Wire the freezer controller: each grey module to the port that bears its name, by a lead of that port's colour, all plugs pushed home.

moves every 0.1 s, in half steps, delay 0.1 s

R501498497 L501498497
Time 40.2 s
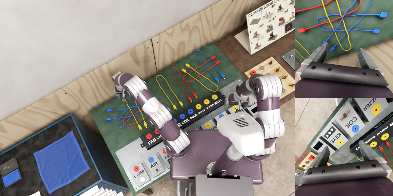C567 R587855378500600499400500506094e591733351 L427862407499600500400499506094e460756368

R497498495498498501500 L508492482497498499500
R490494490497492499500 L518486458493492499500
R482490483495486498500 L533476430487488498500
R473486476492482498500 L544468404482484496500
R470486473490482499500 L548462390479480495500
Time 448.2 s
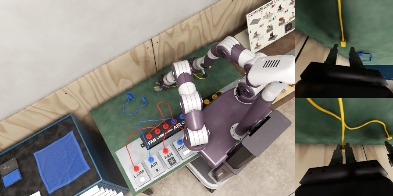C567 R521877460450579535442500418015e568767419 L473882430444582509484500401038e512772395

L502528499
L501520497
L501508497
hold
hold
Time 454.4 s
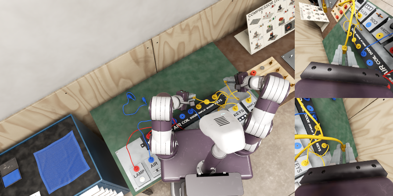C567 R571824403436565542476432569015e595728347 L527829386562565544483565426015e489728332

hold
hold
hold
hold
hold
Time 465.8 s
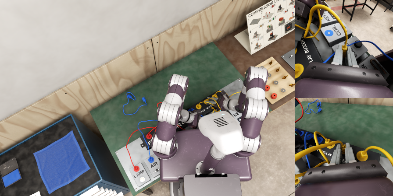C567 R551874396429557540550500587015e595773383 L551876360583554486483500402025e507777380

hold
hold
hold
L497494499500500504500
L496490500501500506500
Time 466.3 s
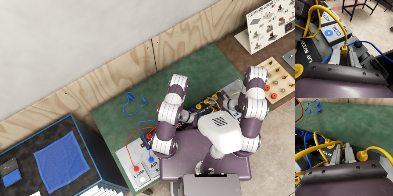C567 R551874396429558540550500587015e595773383 L551876360582555486483500402025e507776380

L496492500500500504500
hold
hold
hold
L501498497500500500475
hold
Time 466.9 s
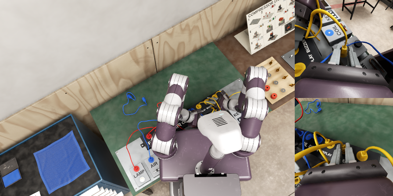C567 R551874396429558540550500587015e595773383 L551875360581557486483500402025e507774379

hold
hold
L501500497
hold
L501502497
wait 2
L499502498499500494500
L499502498497500486500
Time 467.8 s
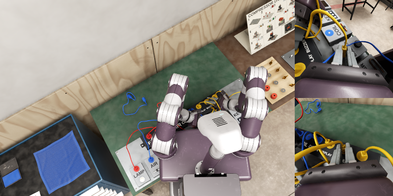C567 R551874396429558540550500587015e595773383 L551875360581557486483500401015e507774379

L499504498497500481500
L499506498499500485500
L501510497498500492500
L504516498
L504520498
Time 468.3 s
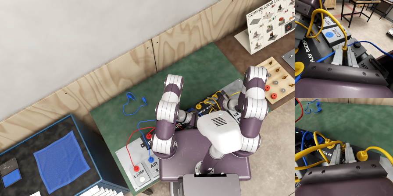C567 R551874396429558540550500587015e595773383 L550875360588545484482500402015e502782383

L504520498
L507518496
L510518497
hold
L507518496
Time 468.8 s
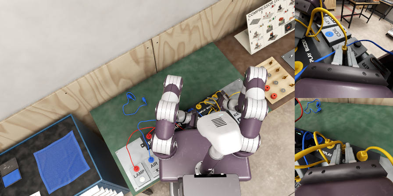C567 R551874396429558541550500587015e595773383 L550876360589543484482500402015e501784383

hold
hold
L504508495
L501502493
L499500494500500504500
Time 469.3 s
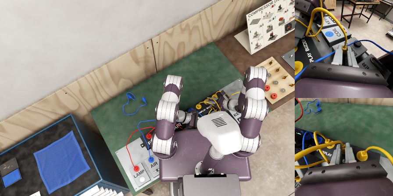C567 R551874396429558541550500587015e595773383 L550876360589544485483500402015e501784383

hold
hold
R502500499 L500500496
R501502497501500502515 L501502497500500500515
hold
hold
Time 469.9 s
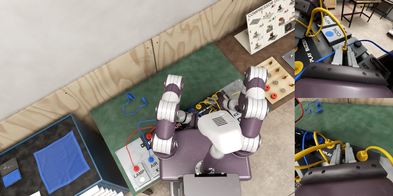C567 R551874396428557540549501587015e596773383 L550876360588545485483501401023e502783383

hold
hold
hold
R500496496 L496498497
R514486488 L480490502
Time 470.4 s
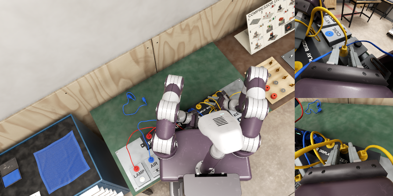C567 R551875396428557540550501587030e596773383 L550876360588545485483501401030e502783383

R531472481 L462478505
R545454474 L443462508
R551438468501498497506 L435446510502502499506
R539422475509494488500 L446424509508502502500
R517414486519488476500 L464408508517502507500
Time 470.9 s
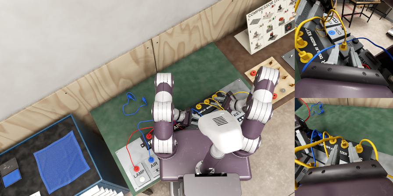C567 R560866391429557540549500587036e605764376 L539869362588545485483501401036e488775383

R495416498533478460500 L472400511532504512500
R476424506543470445500e407396412 L468402517543508517500
R457438514549464439500 L452418533550506525500
R445450520551462438500 L435436549557502533500
R432464525548462442500 L417462565556498540500
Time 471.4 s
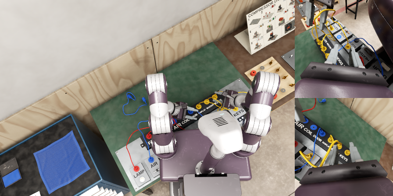C567 R558846392445569547522458588036e589738355 L529845367580560499478528407036e482742363

R424476527544462447500 L402480576553496544500
R420486529538464452500e437498475 L391494579548494547500
R419496528533466455500 L385504578544492547500
R419500528530468454500 L384514572535492545500
R418504526529468453500 L381520566531494545500
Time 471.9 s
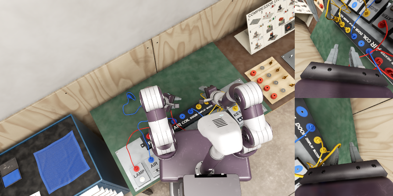C567 R537841400463572559462430561036e567735344 L500841388549579537463557427036e478731343

R418506526525470454500 L383528561525496543500
R421508527523470454500 L385536557521496543500
R422512524519468456500 L386544555517496543500
R418510524517468457500 L388552549512498543500
R412512522515466460500 L389560542508496544500
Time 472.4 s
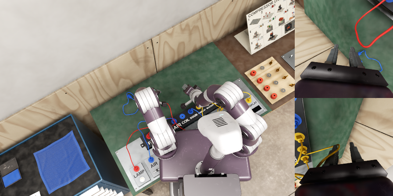C567 R518844406475573564424444534037e552739347 L473849402521583553445554436036e473739345

R405514522514462463500 L389566539504496546500
R395514525513458466500 L386572537499496548500
R500492496499506507500 L509490491500500491500 B500500500
R503486496499510512500
L532472480
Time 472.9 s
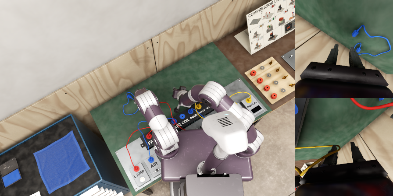C567 R511852407486578561406471516040e540745351 L454861411497583555433540437036e470752349

R473494508506494503503
hold
R484486509
R486486508
R486488508
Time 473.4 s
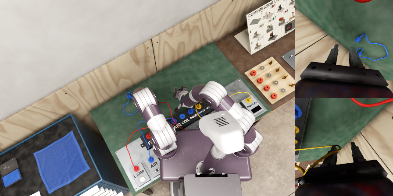C567 R510852406486578561406471515045e540745351 L459858408503583555436544437036e470748349

R488490507
R489490506
R489490506
R492492507503500505500
hold
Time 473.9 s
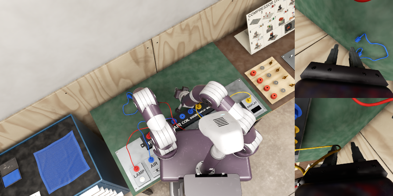C567 R510852406485577562406470515044e540745351 L458858408503583555436545437036e470748349

R494492506
hold
hold
Re504500500 Le496496509
Re506500499 Le490490519
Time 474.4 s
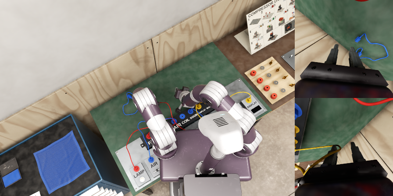C567 R511853406485577562406470515044e541745351 L458858408503583555436545437036e470747350

hold
R493492504 L497500499
R494488501 L487506500500500504500
R495482496 L474516503497500511500
R497474490 L453534510494502522500
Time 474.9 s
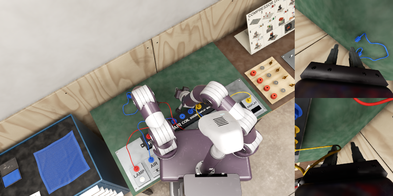C567 R511852406485577562406470515044e542744350 L457859409502583555435543437036e468748352

R497466486 L433548515492502532500
R504468478 L419558519490502540500
R511466474 L415562519489502542500
R514470476 L423554517490502540500
R512474480e514478483 L431546512491500534500e453516598
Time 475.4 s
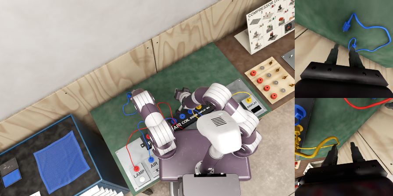C567 R510845401484577562406468514042e545739345 L439872413480585549426519436036e469765351

R509482486500500500503e506484490 L447532508491498530500e448486614
R504486495e504488495 L449530498490494528500
R505498497e504500495 L476526493492496515500
Re502498499 L496498497501500506500
hold
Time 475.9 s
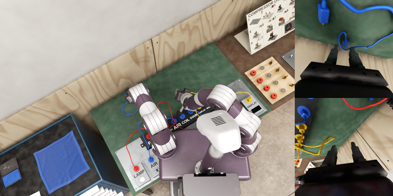C567 R511841398483577562406468514045e547735342 L427881416464583543424501436036e462770365

hold
hold
hold
hold
hold
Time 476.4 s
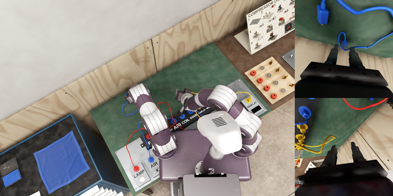C567 R512841398483576562406468514045e547735342 L427880416463582544423500436036e462770365

hold
hold
R504498498
L503494501
R504498498 L503494501
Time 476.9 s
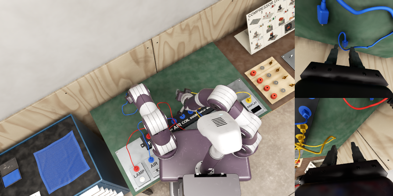C567 R512841398483576562406468514045e548735342 L428880416463582544423500436036e462770365

hold
R504498498
hold
L499498498500498500493
L496500500500490500500
L492504502500484500500
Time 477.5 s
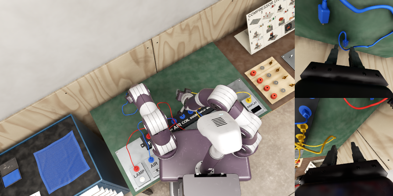C567 R512841398483576562406468514045e548735342 L428880416463582544423500436028e462769366

L489506501500482500500
L491506500500486500500
L496506500500492500500
L500508500
L504510498
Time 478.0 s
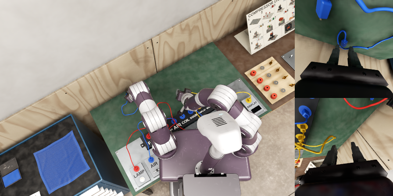C567 R512841398483576562406468514045e548735342 L425882417458582539432500427029e462771369

L503514496
L501512497
L501512497
L502510499
L502508499
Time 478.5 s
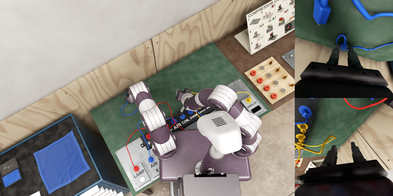C567 R512841398483576562406468514045e548735342 L425886417458582539432500426029e461774370

L502508499
L504508498
hold
hold
hold
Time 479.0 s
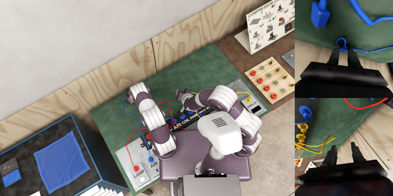C567 R512841398483576562406468514045e548735342 L425887417458582539432501426028e461776371

hold
hold
L503504496498500501490
L503502496498500501490
L503502496498500501490
L503502496500500500490
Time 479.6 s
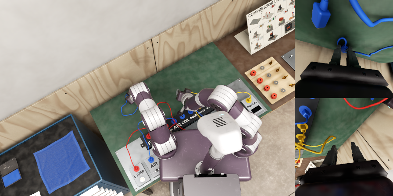C567 R512841398483576562406468514045e548735342 L425887417458582539432500426021e461776371

L503502496500500500490
L501502497497500499490
hold
hold
L501498497500500500510
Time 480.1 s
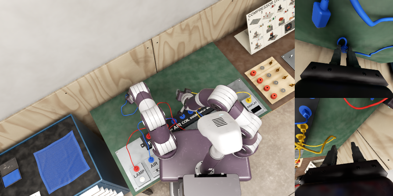C567 R512841398483576562406468514045e548735342 L425887417458582539432501426021e461776371

L499494498500500500503
L499492498
L501490497
hold
L502498499
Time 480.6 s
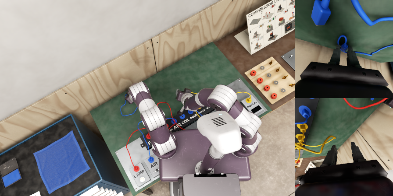C567 R512841398483576562406468514045e548735342 L425886417458582539432501426024e461775370

L502504499
L502508499
L501508497
L501504497
hold
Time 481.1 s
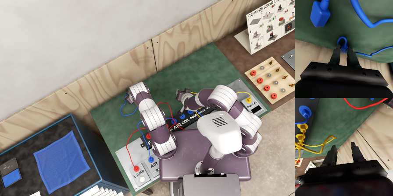C567 R512841398483576562406468514045e548735342 L425887417458582539432501426024e461776371

L501504497
hold
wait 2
L501504497498500501522
hold
hold
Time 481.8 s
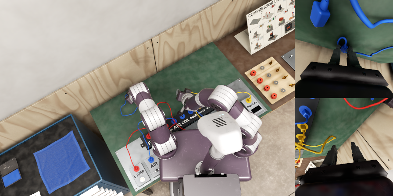C567 R512841398483576562406468514045e548735342 L424887417458582539432501426034e461776371

L504504498
L504500498
L505494497
L505488497
L503486496
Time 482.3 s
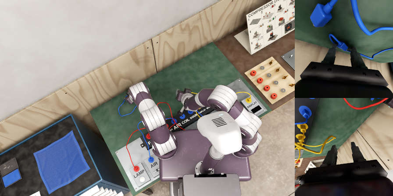C567 R512841398483576562406468514045e548735342 L425887417458582539432500426046e461775371

L501488497
hold
hold
hold
L502498499500500500482
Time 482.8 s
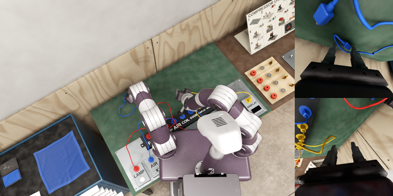C567 R512841398483576562406468514045e548735342 L425885417458582539432500426046e461774370

L504496498
hold
hold
L501502497
L501508497
